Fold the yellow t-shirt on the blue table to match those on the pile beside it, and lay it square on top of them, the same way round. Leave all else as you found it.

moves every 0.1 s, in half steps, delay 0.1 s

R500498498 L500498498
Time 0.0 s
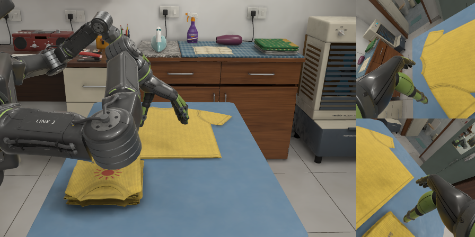C522 R491593479501600500593499535096t515488623i521606624m504606625r487607622l472604602e472569397 L458589584501600500407501464096t515512623i521394624m504394625r487393622l472396602e376583601

B501504497
R498498498 L498498498 B502514488
B505527477
B508539467
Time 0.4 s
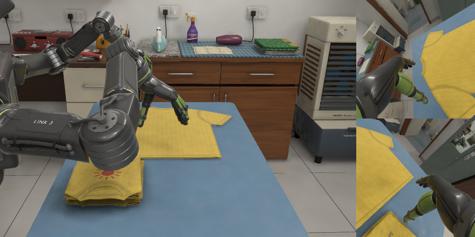C522 R491593479500600501594499533096t515488623i521606624m504606625r487607622l472604602e470569398 L460589585501600500406501466096t515512623i521394624m504394625r487393622l472396602e377583603

B511548459
B512554454
B512557452
B512556452
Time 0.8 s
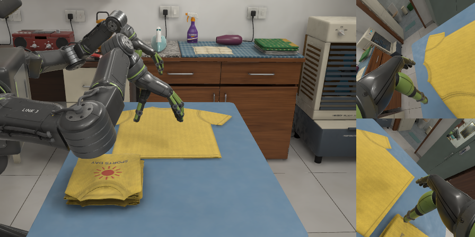C522 R488593486501600500598499521096t515488623i521606624m504606625r487607622l472604602e458569406 L471589595501600500402501478096t515512623i521394624m504394625r487393622l472396602e390583621

B512552455
B510545461
B507536470
B504523480
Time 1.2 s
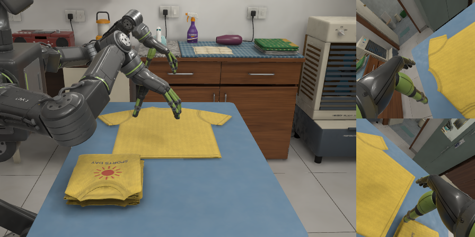C522 R486593493501600500600499508096t515488623i521606624m504606625r487607622l472604602e446569417 L483589603500600499400500491096t515512623i521394624m504394625r487393622l472396602e408583639

B502510491
hold
hold
hold
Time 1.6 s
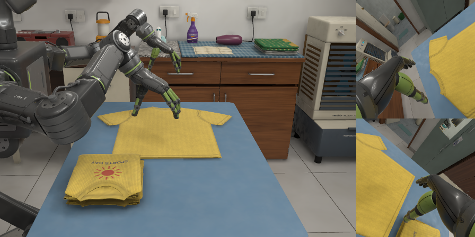C522 R486593493501600500600499506096t515488623i521606624m504606625r487607622l472604602e442569420 L486589603501600500400501493096t515512623i521394624m504394625r487393622l472396602e413582644

hold
hold
hold
hold
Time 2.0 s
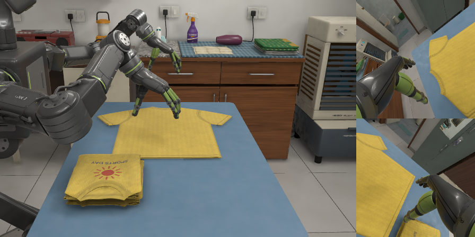C522 R486593493501600500600499506096t515488623i521606624m504606625r487607622l472604602e443569421 L486589604501600500400501493096t515512623i521394624m504394625r487393622l472396602e413583644

R510498500t500504501i500496501m500495500r500495500l500497502 L512498489t500496501i500504501m500505500r500505500l500503502
R523498501t500512501i500488501m500488500r500488500l500491505 L528498481t500489501i500512501m500512500r500512500l500509505
R531500503t500510501i500486501m500488500r500488500 L539500475i500514501m500512500r500512500
R538502504t500512500i500489500m500488500r500488500l501491504 L547500471t500487500i500511500m500512500r500512500l501509504
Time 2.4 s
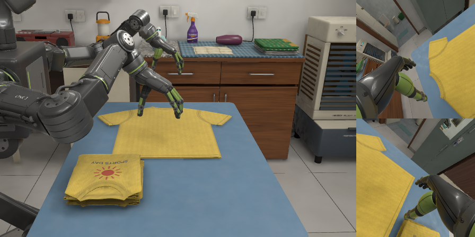C522 R489593494500600500600500506086t515496624i521596626m504598625r488598622l472599605e443569422 L490589602500600500400500493087t515504624i521404626m504402625r488402622l472401605e416583642

R542504505t500512500i500489500m500488500r500488500l501490503 L552502468t500488500i500511500m500512500r500512500l501510503
R544506504t500512500i500489500m500488500r500488500l501490502 L555504465t500487500i500511500m500512500r500512500l500510502
R546508506t500512500i500489500m500488500r500488500l500487501 L559506462t500487500i500511500m500512500r500512500l500513501
R548508505t500511500i500489500m500488500r500488500l500488500 L561510461t500499500i500502500m500504500r500506500l500506500
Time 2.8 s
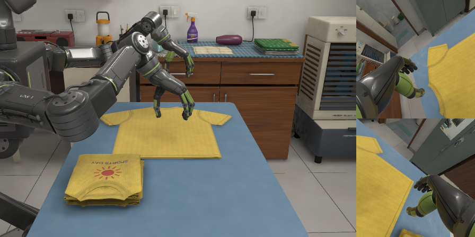C522 R499595495500600500600500506057t515510624i521582626m504583625r488583622l473586609e446570425 L502590594500600499400500493057t515490624i521418626m504417625r488417622l473414609e426583634

R548512505502500500500t500510500i500495500m500495500r500495500l500496500 L563514463t500492499i500504499m500502499r500505500l500505500
R548516505t500502500i500495500m500495500r500495500l500496500 L563516463t500498500i500505500m500505500r500504500l500504500
R548518505t500503500r500498500 L561520463t500496500i500505500m500505500
R545520506i500496499 L559522464502500500500t500500501i500500501m500501500l500502500
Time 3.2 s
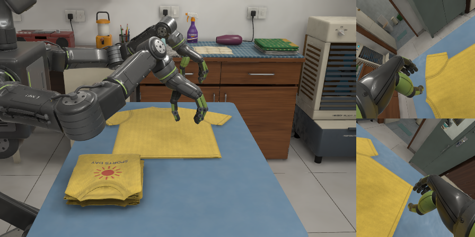C522 R511598496500600500600500506040t515519625i521574626m504574625r488574622l473577609e448571430 L517594587500600499400500493044t515483624i521424625m504423625r488424622l472422609e435582624

R543522507t501511498i500493499m500497499 L558524466t501486498i500506499m500502499
R540524505t500501500i500501500m500499500 L554526469t500498500i500501500m500501500
R534526505i500502500 L551530472t500492499i500505499m500504500
R530526503 L548530475t499505501i500498501m500500501
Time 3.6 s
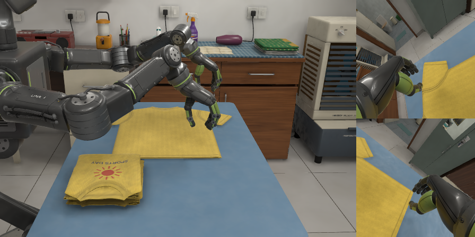C522 R520604497500600500600500506031t515524624i521570625m504571625r488573622l473575609e451573435 L530600580499600500400499493035t516477624i521427625m504426625r488425622l472423609e443582612

R528524504i500501500m500501500 L542530476i500498500
R523524503 L536530479
R519526504 L533532482500502498500
R517530502500500500500 L529532485
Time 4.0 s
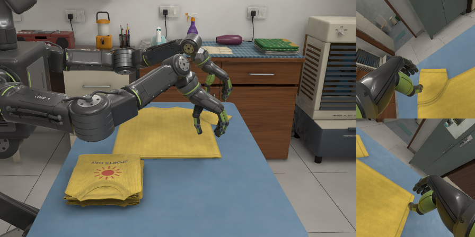C522 R526610498500600500600500506036t515521624i521572625m504572625r488573622l473575609e452575438 L539608575499600500400499494039t515480625i521426625m504426626r488425622l472423609e447581601

R513530501 L524536488
R509530502 L519538492
R507526503 L513536493
R504520501 L509528494
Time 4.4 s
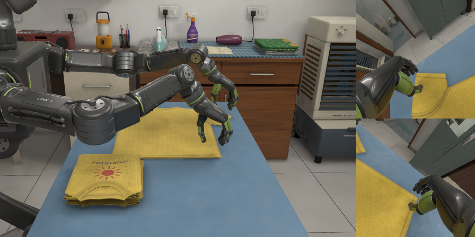C522 R529617498500600499600500506036t515521624i521572625m504573625r488573622l473575609e453578440 L545616572500600500400499494040t515480625i521426625m504426626r488425622l472423609e449582594

R500510500502500500500 L503516497
hold
hold
hold
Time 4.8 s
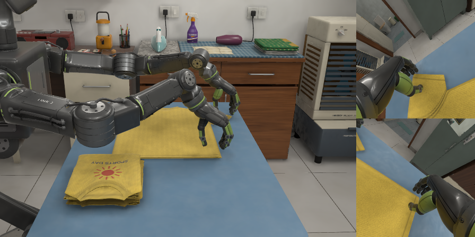C522 R530619498500600500600500506036t515521624i521572625m504573625r488573622l473575609e453580440 L546619572500600500400500494040t515480625i521426625m504426626r488425622l472423609e449583591

hold
hold
R498496500 L496496501
R498494500 L496494501
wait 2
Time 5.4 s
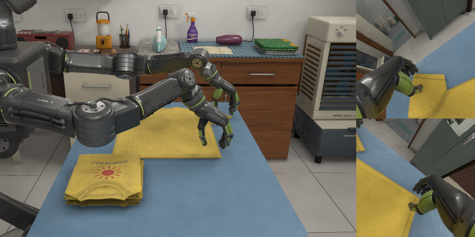C522 R530619499500600500600500506036t515521624i521572625m504573625r488573622l473575609e453580440 L546619572500600500400500494040t515480625i521426625m504426626r488425622l472423609e449583592

hold
L496498499
R496502499 L494500499
R496504499 L492504502
R495506497 L492506502
R495506497 L494506501
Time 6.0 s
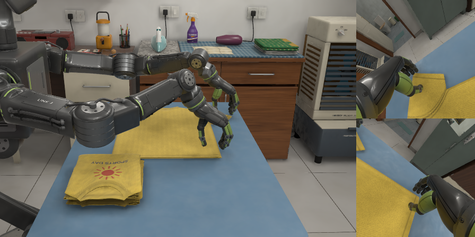C522 R529620498500600500600500506036t515521624i521572625m504573625r488573622l473575609e453580440 L545619572500600500400500494040t515480625i521426625m504426626r488425622l472423609e449584593

R495506497 L494506501
R498504498 L494506501
R498506498 L496506501
R498506500 L498506500
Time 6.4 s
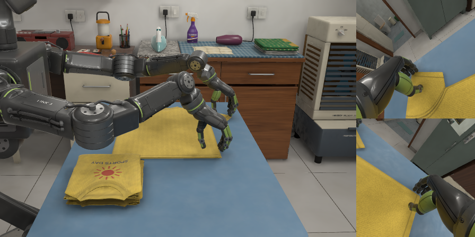C522 R529621498500600500600500506036t515521624i521572625m504573625r488573622l473575609e452581439 L544621572500600500400500494040t515480625i521426625m504426626r488425622l472423609e448586594

R498506500 L498506498
R498506500 L496504499
R498506498 L496504501
R498506498 L497506503
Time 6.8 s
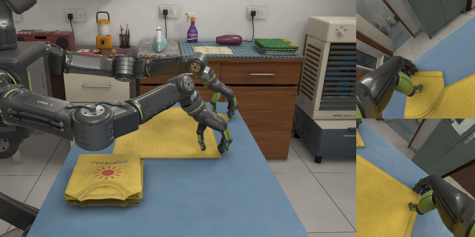C522 R529623498500600500600500506036t515521624i521572625m504573625r488573622l473575609e452582439 L544623572500600500400500494040t515480625i521426625m504426626r488425622l472423609e448587594

R498506500 L498508500
R498506500 L498510500
R498494500 L496498501
R500492500
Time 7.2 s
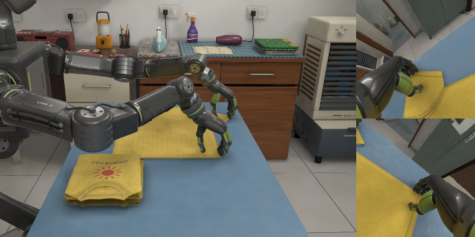C522 R529625498500600500600500506036t515522624i521572625m504573625r488573622l473575609e452583439 L545624572500600500400500494040t515481625i521426625m504426625r488425622l472423609e448587594

L498498500
hold
hold
hold
R498498500 L498500500
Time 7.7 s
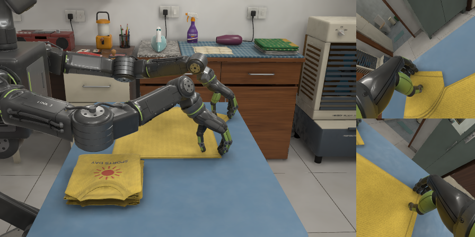C522 R529624498500600500600500506036t515521624i521572625m504573625r488573622l473575609e452582439 L544623572500600500400500494040t515481625i521426625m504426625r488425622l472423609e448587594

R498502500 L498502500
R498504500 L496504501
R498506500
R498506500 L498504500m499499500
R498506500 L498506500
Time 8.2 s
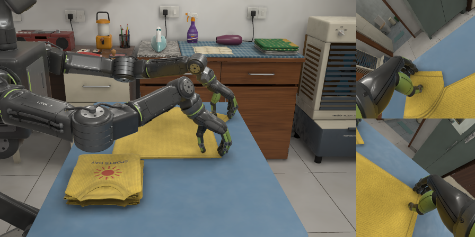C522 R529625498500600500600500506036t515521624i521572625m504572625r488573622l473575609e452583439 L544623572500600500400500494040t515480625i521426625m504426625r488425622l472423609e448587594

hold
R498508500
L498506500
Lt501501499m500499500
L496508501t501496499i500501500m501500500r500506500l500505500
R498506500 Lt501489498i500505499m501502500
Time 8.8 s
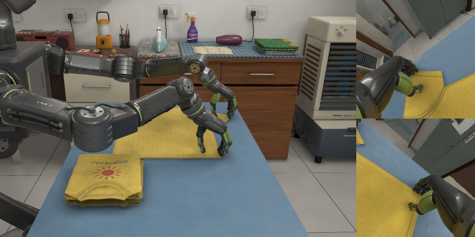C522 R529625498500600500600500506036t515521624i521572625m504572625r488573622l473575609e452583439 L544624572500600500400500494040t515480624i521426625m503426625r488425622l472423609e448587593

Rt500504499i500499500m500499500r500494500l500494500 L494506501t502480496i500510498m500505499
R496506499t501512497i500495499m500497499 L492506500t503472492i500515497m500508499
R492506500t502522495i500490498m500495499 L492506500t502475491i500514497m500508499r500502500l500502500
R492506500t503529490i499485496m500492498 L492504500t501484494i500510498m500507499r500504500l500505500
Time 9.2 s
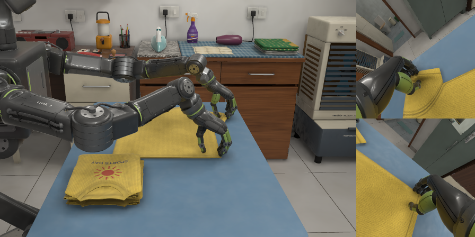C522 R529625498500600500600500506031t515525623i521571625m504571625r488569622l473571609e452583439 L544624572500600500400500494014t517462620i521435623m504431623r488431622l472428609e448588595

R492504500t502523492i499487497m500493499r500498500l500498500 L492504500t500493498i500507499m500505500r500506500l500506500
R492504500i500490497m500494499r500496500l500496500 L492504500t500497500i499506499r500505500l500506500
Rt501509497i500490498m500495500r500495500l500495500 L492506502i499507499m500502501r500504500l500505500
R494504499t501507498i500491498r500496500l500496500 L492506502t500500501i500506499m500502501r500504500l500504500
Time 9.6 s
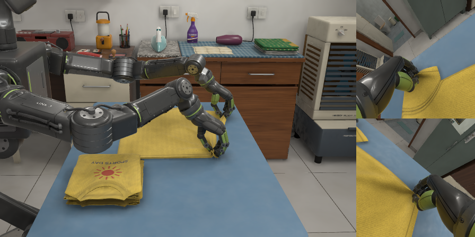C522 R528625498501600500600499506000t517547618i520561623m504563623r488565622l472568609e452583438 L543624572501600500400501494000t517452618i521439624m504438623r488436622l472434609e447589596

R492506500t501510496i500489497m500495499r500496500l500496500 L492506502
R492508500t500508497m500496499r500497500l500496500 L492508502r500503500l500502500
R492508500t501510496i500488496m500495499r500497500 L492508500t501492498i499508498m500503500r500502500l500502500
R492508500l500498500 L492508500
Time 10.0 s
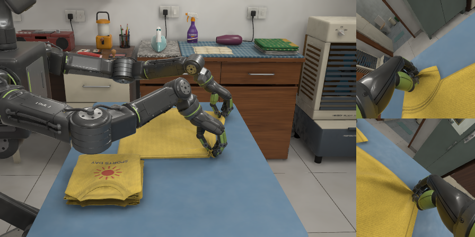C522 R527625498501600501600499506000t517547619i521561624m504560623r488560622l472562609e452583438 L542624572501600500400501494000t516454620i521440624m504440623r488440622l472438609e447590597

R492508500t501513494i499486496m500494499r500498500 L492508500t502485493i499513496m500504499r500502500l500502500
R490508500t501514493i499485495m500494498l500499500 L490508502t502483491i500515494m500505498r500502500l500502500
R489508498t501515493i499484495r500498500l500498500 L490510502i500516494m500506498r500503500l500502500
R491508498t501516492i499484494m501494498 L492510502t502483491l500502500
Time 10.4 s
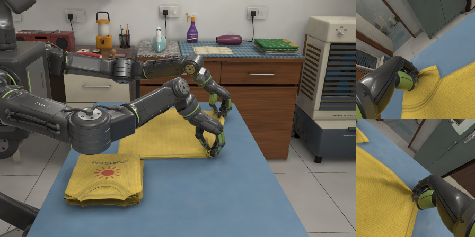C522 R526625498501600501600499506000t518547619i521561625m504559624r488558622l472560609e451583437 L541624572501600500400501494000t516453620i521440625m504443623r488443622l472441609e446590598

Ri499483494r500498500l500498500 L492508500
R494510499t501517492m501493498 Lt502482491i498517494r500501500
Rl500499500 L496508501m501504499l501501500
R496508499t501517491r500499500l500499500
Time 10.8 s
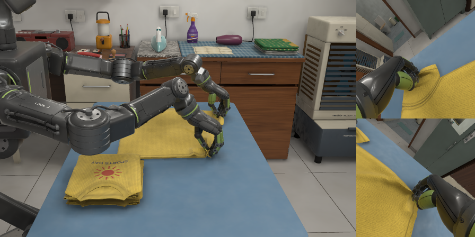C522 R525625498501600501600499506000t518548620i521560625m505558624r488556622l472558609e451583436 L540624572501600500400501494000t517452620i522440625m504445623r488445622l472443609e446591599

Rt501518491i499482493m500492497r500498500l500498500 Lt502481490i499518493m501505498r500501500l500502500
Ri499481493
Lr500501500
hold
Rt501519490i498481493r500499500
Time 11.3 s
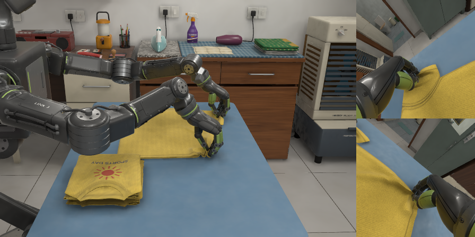C522 R525625498501600501600499506000t518548620i522560625m504557625r488554622l472556609e451583436 L540624571501600500400501494000t517452620i521440625m505445623r488446622l472445609e446591599

Rl500499500
Rm500492497
R496508499t501520490 L496506501
R496504499498500500500i499481492 L496500501
R496500499i499480492 L494492501502498500500
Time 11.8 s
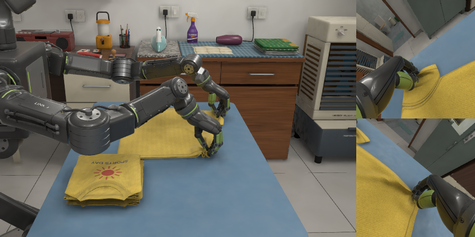C522 R525625498501600501600499506000t518548621i521560626m504556625r488553622l472555609e451583436 L540624572501600500400501494000t517452620i521440625m505445623r488446622l472445609e446591599

R494494499500500498500t501520489m501492496r500499500l501499500 L492482502501498496500
R492488500499500496500 L488474501
R492484500499500496500 L484468500501500496500
R492484500501500494500 L479462499501500494500
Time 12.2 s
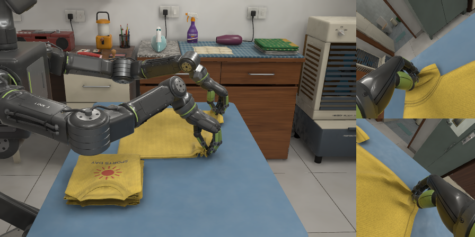C522 R524624498503600500600497506000t518548621i522560626m505556625r488552622l473554609e451583435 L538620572503600500400503493000t517452620i521440625m505445623r488446622l472445609e445591601

R490484500500500492500 L475460498500500492500
R488486501500500490500 L467458499500500490500
R485486499501500487500 L458458497499500488500
R483488498501500487500 L454462498500500490500
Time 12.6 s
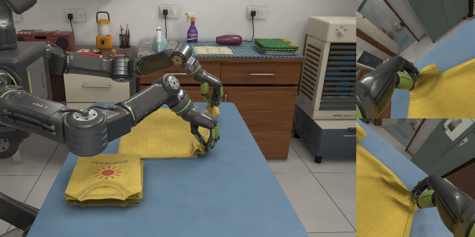C522 R523621498510600500599490506000t518548621i522560626m505556625r488552622l473554609e450582433 L532612571510599501401510493000t517452620i521440625m505445623r488446622l472445609e443591607

R481490498502500489500 L452468497502500489500
R482492500500500490500 L454474496502500489500
R484494500500500490500 L454480498500500492500
R484494500500500492500 L456482498500500492500
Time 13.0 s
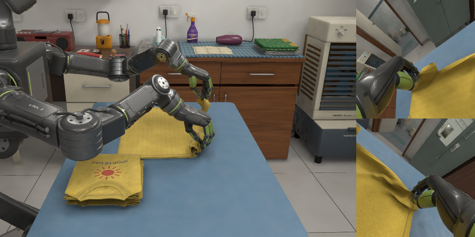C522 R519619497518598501598482506000t518548621i522560626m505556625r488552622l473554609e448583429 L523606571519598502402519493000t517452620i522440625m505445623r488446622l472445609e438593615

R483496498500500492500 L458486497500502492500e483500526
R485496497501500494500 L463490498501502494500
R487498499501500496500 L469492499499500496500
R492496500501500496500 L479496499500500498500
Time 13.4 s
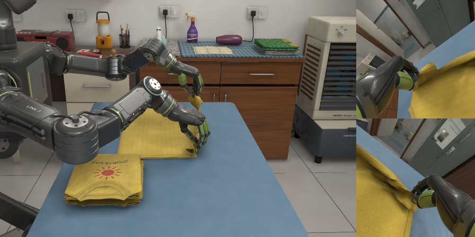C522 R516618497523597501597476506000t518548621i522560626m505556625r488552622l473554609e446584426 L514603570524597502403524494000t517452620i522440625m505445623r488446622l472445609e434594621

R496498499500500498500
hold
L498498498
hold
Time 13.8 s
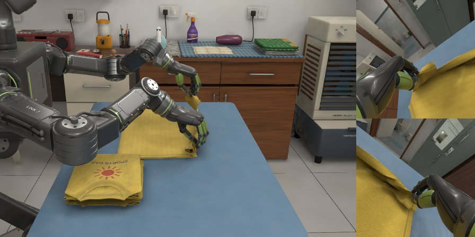C522 R516618497525597501597475506000t518548621i522560626m505556625r488552622l473554609e445584426 L513603570525597502403525494000t517452620i522440625m505445623r488446622l472445609e433595622

hold
hold
hold
hold
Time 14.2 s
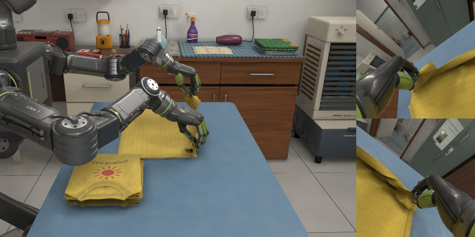C522 R516618497525597501597475506000t518548621i522560626m505556625r488552622l473554609e445584426 L513603570525597502403525494000t517452620i522440625m505445623r488446622l472445609e433595622

hold
hold
R498498500
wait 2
R498494500 L496492501
R496488499500500498500 L494484499500500498500
R494482499 L492476500
R489480498501500496500 L487472499501500496500
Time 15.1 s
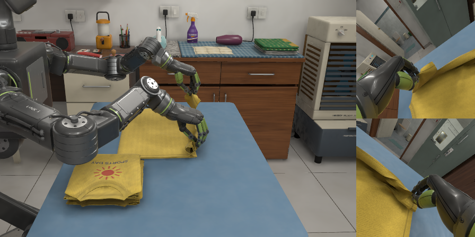C522 R516617497525597501597475506000t518548621i522560626m505556625r488552622l473554609e446583426 L512601570525597502403525494000t517452620i522440625m505445623r488446622l472445609e434594622

R487478499 L479472499
R485480499499500496500 L475474500500500498500
R484480500499500496500 L471476498499500496500
R484482500501500494500 L467480499501500494500
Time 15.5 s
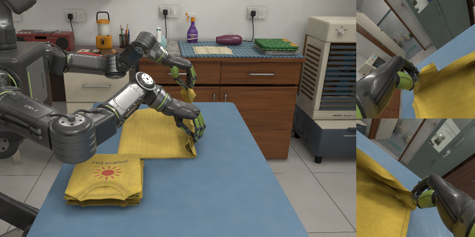C522 R513613497528596501596472506000t518548621i522560626m505556625r488552622l473554609e445582425 L508596570528596502404528494000t517452620i522440625m505445623r488446622l472445609e433592623

R481484498501500494500 L463484498501500494500
R479488499501500496500 L460488497501500496500
R481490498501500496500 L465492498501500496500
R485494499499500496500 L471496498
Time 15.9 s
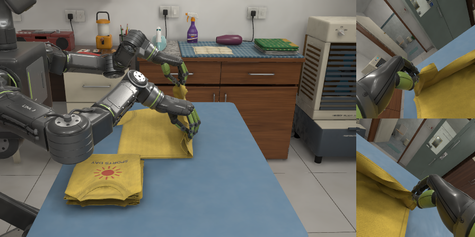C522 R510610497532595502595468506000t518548621i522560626m505556625r488552622l473554609e444581423 L500593569532595503406532494000t517452620i522440625m505445623r488446622l472445609e431592626

R492496500 L481496498500500498500
hold
L496498501
hold
L498498500
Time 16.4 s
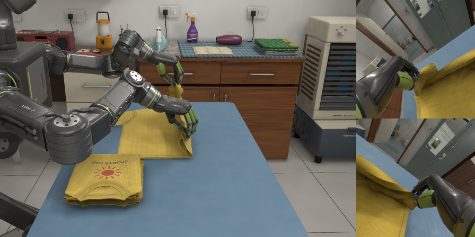C522 R508610497533594501594467506000t518548621i522560626m505556625r488552622l473554609e443581422 L497593569533594503406533494000t517452620i522440625m505445623r488446622l472445609e430593627

hold
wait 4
R494502499502500498500 L489504498
R489506498501500496500 L481514498500500498500
R485510497 L473522498501500496500
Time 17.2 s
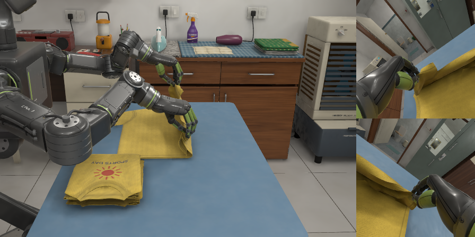C522 R508610497534594502594466506000t518548621i522560626m505556625r488552622l473554609e443582422 L496593569534594503406534494000t517452620i522440625m505445623r488446622l472445609e430593627

R483512498499500496500 L469526499501500496500
R485514499501502494500 L467530499499500494500
R485516499501502494500 L467534499501500494500
R489516498501500494500 L470538497501500494500e475518516
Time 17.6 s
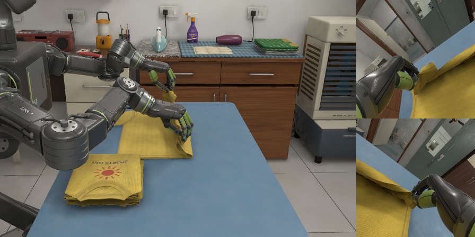C522 R505613497537593502593463505000t518548621i522560626m505556625r488552622l473554609e442584420 L490600569537593502407537494000t517452620i522440625m505445623r488446622l472445609e425597630

R492516500501498494500 L475540498
R496516501501500496500 L477542497501500496500
R498518498499500496500 L479542499501500496500
R498516498499500496500 L482540500499500496500
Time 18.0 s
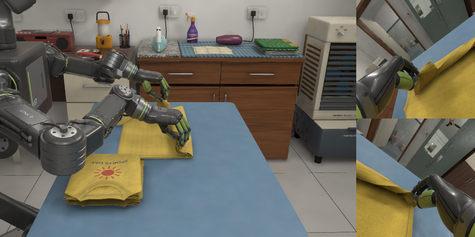C522 R504617497541591502591459506000t518548621i522560626m505556625r488552622l473554609e441587420 L485609568541591503409541494000t517452620i522440625m505445623r488446622l472445609e420602633

R498514498501500496500 L485538499499500496500
R498512500501500496500 L488534501
R498510500e500500500 L492530500502500498500
R498508500500500498500e507476503 L494526499502500498500
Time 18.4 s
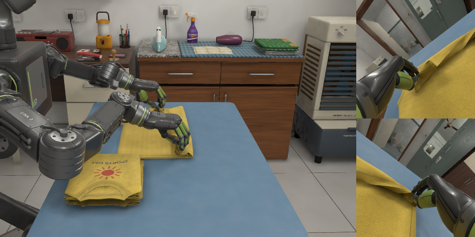C522 R504621497543590502590457506000t518548621i522560626m505556625r488552622l473554609e440589419 L482617568543590503410543494000t517452620i522440625m505445623r488446622l472445609e415607635

R500506500e508462500 L496518499500500498500
Re504478499 L498508498500500498500
R498498498
hold
